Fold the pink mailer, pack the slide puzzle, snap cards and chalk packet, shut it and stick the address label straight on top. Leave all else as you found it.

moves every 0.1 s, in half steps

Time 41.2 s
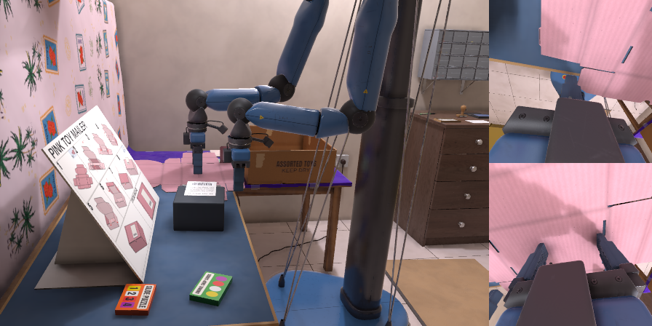C518 R460615584500600500486500599094e531548619 L496613533500600500486500599000e575554526

hold
hold
R500518500500500500500
hold
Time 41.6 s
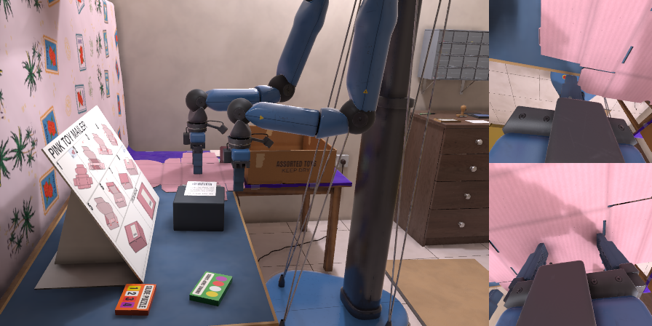C518 R460615584500600500486500599094e531549619 L496613533500600500486500599000e575554526

L496502499
L494502499
hold
hold
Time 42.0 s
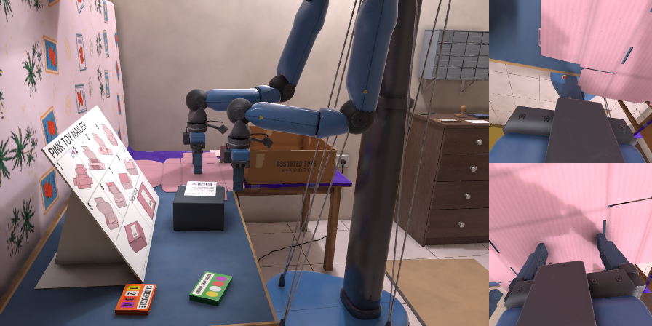C518 R460615584500600500486500599094e531549619 L495613532500600500486500599000e574554526

hold
L491510502
L487516503
L488512508
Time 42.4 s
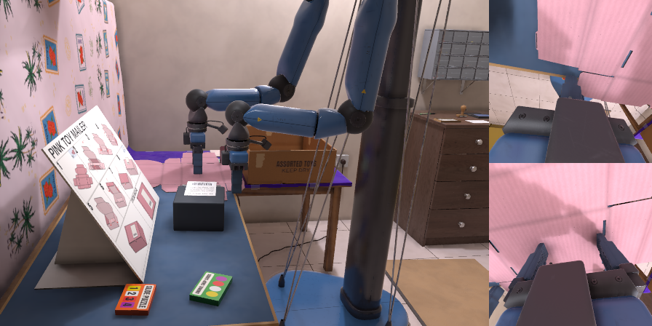C518 R460615584500600500486500599094e531549619 L494615533500600500486500599000e573554526

L494506511
L496502507
L497500503
L497496503
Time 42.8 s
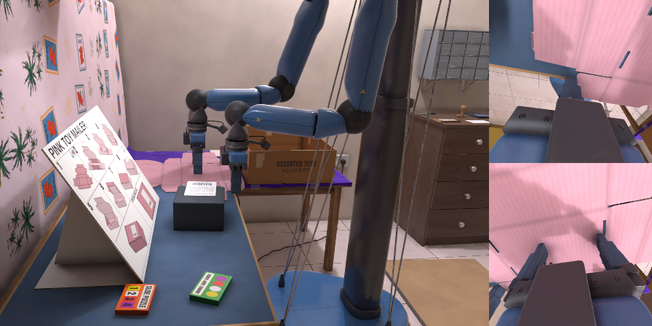C518 R460615584500600500486500599094e531549619 L494615534500600499486501599000e573554526

L497488505
L496480507
L496474509
L497468514
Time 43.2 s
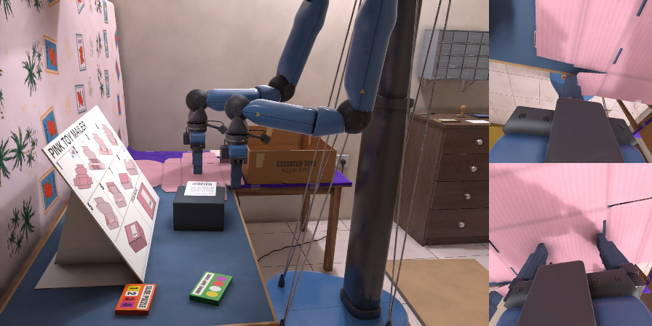C518 R460615584500600500486500599094e531549619 L494610535500600499486501599000e573554526

L496468520502500500500
L495474522
L494482527
L492490539
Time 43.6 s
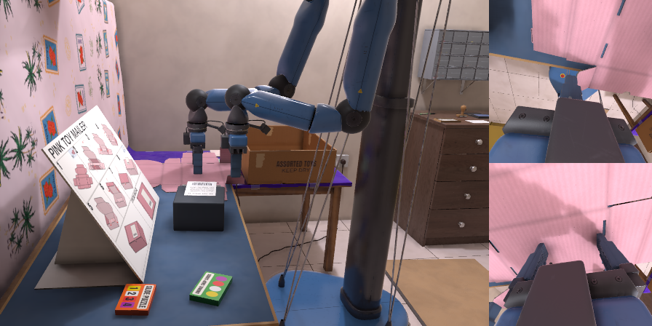C518 R460615584500600500486500599094e531549619 L493604539500600499486501599000e571554527

L491498553
L489508563
L488508565
L488516559
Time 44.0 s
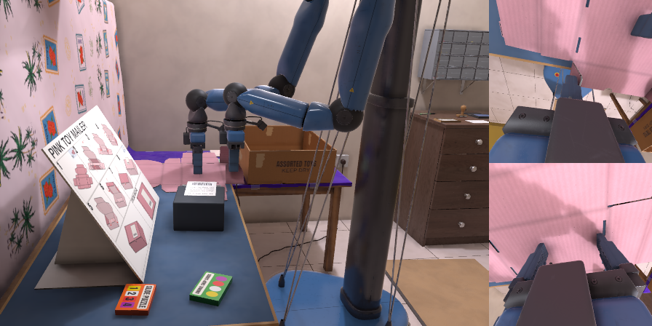C518 R460615584500600500486500599094e531549619 L491605553500600499486501599000e567553529

L490526549
L492534537
L495538525
L495530515
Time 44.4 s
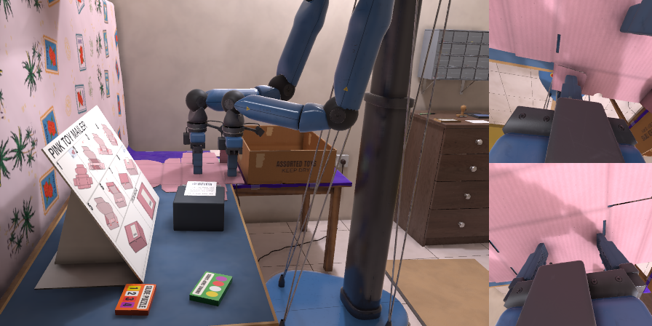C518 R460615584500600500486500599094e531549619 L490613561500600499486501599000e564553531

L495514503
L498478481
L499448455
L495456427
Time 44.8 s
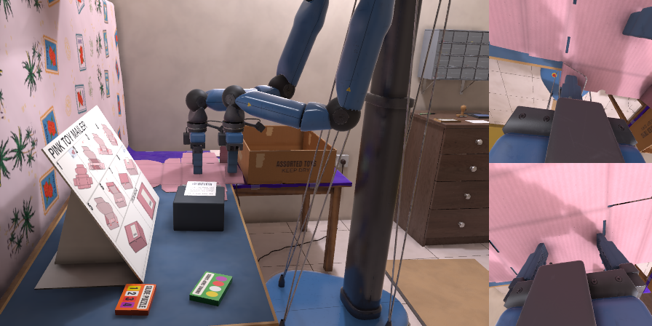C518 R460615584500600500486500599094e531549619 L490606554499600500486500599000e566553530

L482482412
L449500424
L416506441
L402508453
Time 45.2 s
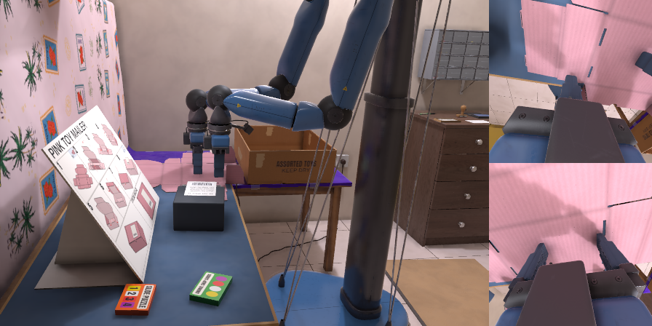C518 R460615584500600500486500599094e531549619 L478606539500600500486500599000e559552528

L398510458
L398510458
L400512459
L407528464
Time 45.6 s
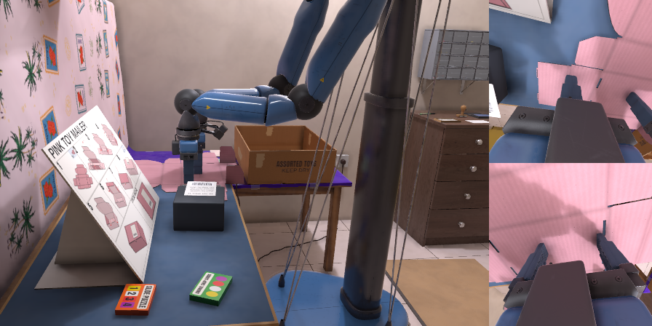C518 R460615584500600500486500599094e531549619 L459608531500600500486500599000e539545527

L419542469
L449530479
hold
L496504499
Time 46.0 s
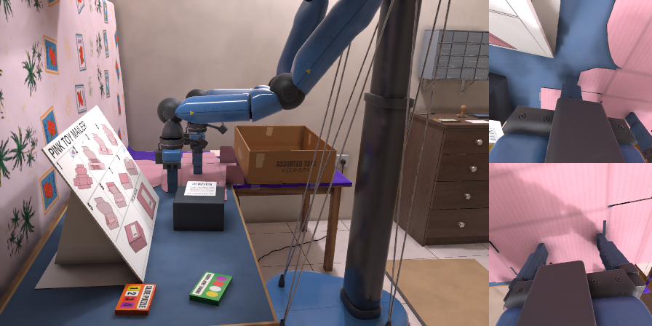C518 R460615584500600500486500599094e531549619 L448613526500600500486500599000e526539526

hold
hold
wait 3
L496504499
hold
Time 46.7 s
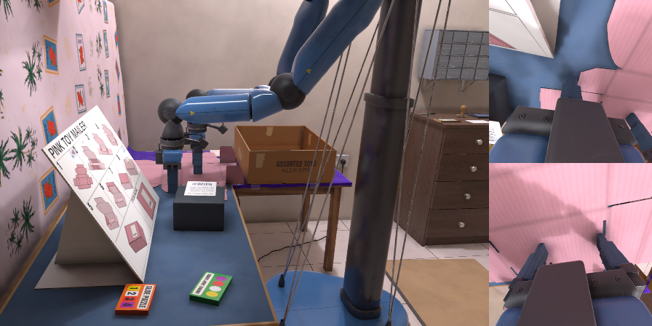C518 R460615584500600500486500599094e531549619 L448614526500600500486500599000e526539526

hold
hold
L496510501
L495516503
L496512507
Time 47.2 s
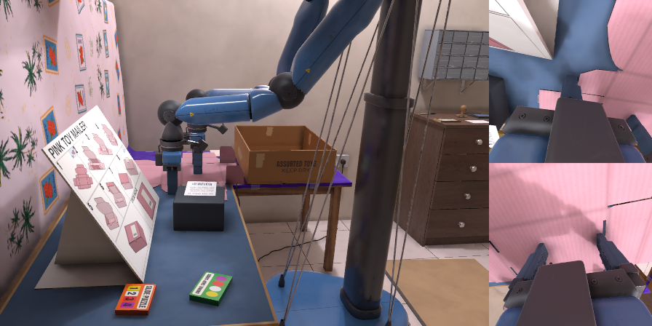C518 R460615584500600500486500599094e531549619 L448615526500600500486500599000e526538526

L496506511
L496504507
L497502503
L497498503
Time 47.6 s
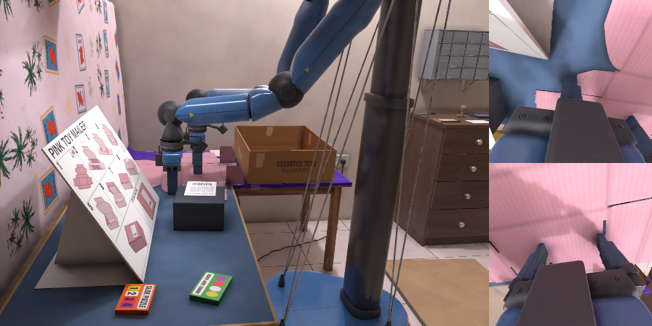C518 R460615584500600500486500599094e531549619 L448615528500600500486500599000e525538527

L497492505
L496482507
L496474509
L497470514
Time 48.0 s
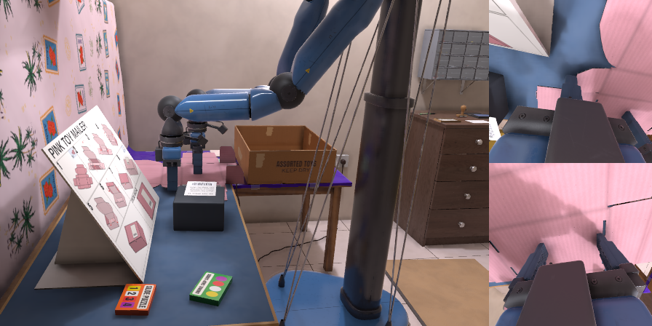C518 R460615584500600500486500599094e531549619 L448611528500600499486501599000e526538527

L496470518
L495476522
L494482527
L494490540
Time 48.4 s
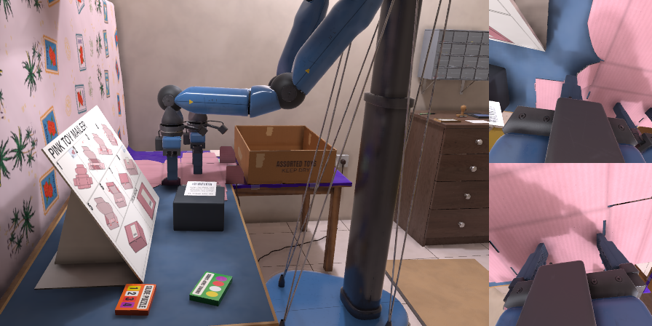C518 R460615584500600500486500599094e531549619 L447605532500600499486501599000e526539529

L491500553
L490512567
L488512567
L490518559
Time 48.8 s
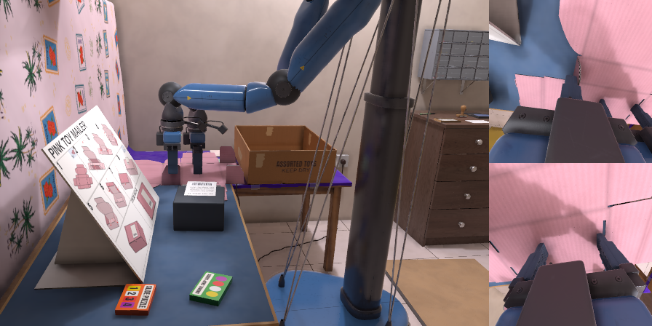C518 R460615584500600500486500599094e531549619 L446605545500600499486501599000e524536534

L490526549
L492534537
L492536527
L495530515
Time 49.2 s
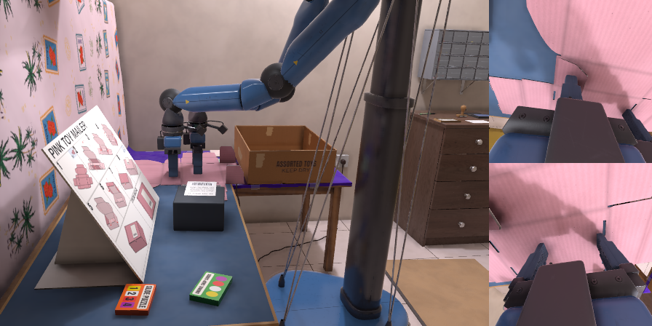C518 R460615584500600500486500599094e531549619 L444612554500600500486500599000e520533538

R500514500
R500490500 L500480480
R500468500 L506450454
R500468498 L528454434
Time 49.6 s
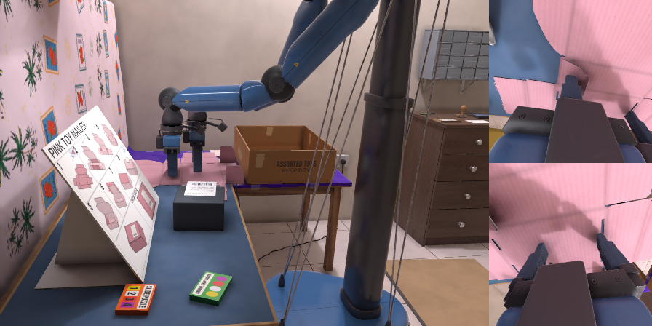C518 R460612584500600500486500599094e532549619 L444608550500600500486500599000e523535536

R499484504500500500460 L551470433500500500540
R484478527500500500460 L547476471500500500540
R464466554500500500460 L531476519500500500540
R448476573500500500460 L524492550498500498540
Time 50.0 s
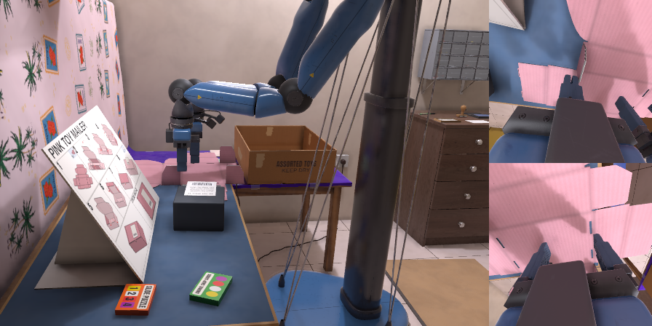C518 R456606590500600500486500599076e530548620 L454602544499600501486499599009e533542532

R440494579500500500460 L524510562498500498540
R438502581500502500460 L526518563500500498540
R440504579500502500460 L527522557500500500540
R448514573502500500468 L527530549500500500540
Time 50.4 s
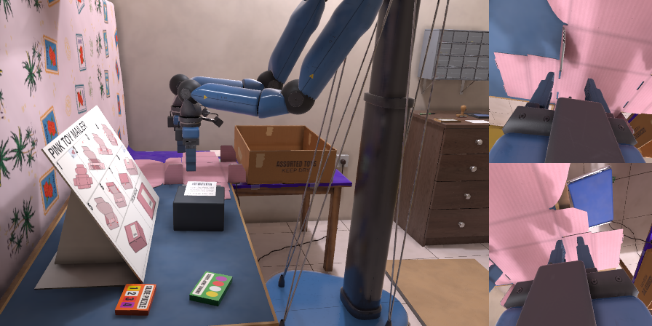C518 R442606608501600499486501599018e520545624 L459605558500600500486500599067e536544537

R454528562 L520540539500500500527
R472534537 L510542522
R491532512 L503538507
R500520500 L500534500
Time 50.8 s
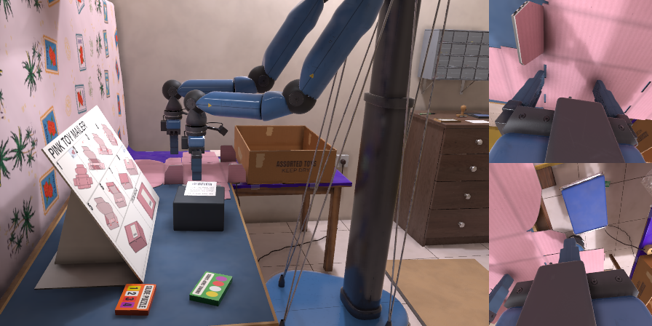C518 R436613616501600500486500599000e514542626 L461614563500600499486501599094e537544539

L500528498
R500500498 L502522498
hold
L503522497500500498500
